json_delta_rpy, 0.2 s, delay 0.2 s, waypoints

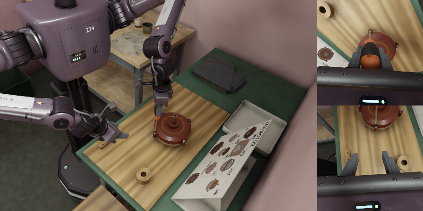R 419 -56 211, 0 67 -74, 100 0 -1, 52. L 448 116 236, 0 0 -100, -78 63 0, 33. Base. Camera 865 -371 924, -45 53 -72, 70 71 8

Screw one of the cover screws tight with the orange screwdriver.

{"right": {"position": {"x": 0.6, "y": -0.1, "z": -0.4}, "rotation": {"roll": 0.1, "pitch": -0.2, "yaw": -0.4}}, "left": {"position": {"x": -0.5, "y": 0.3, "z": 0.1}, "rotation": {"roll": 0.1, "pitch": 0.0, "yaw": 48.5}, "grip": 0.21}, "base": {"forward": 0.1, "left": 0.4, "turn_left": 0.0}}
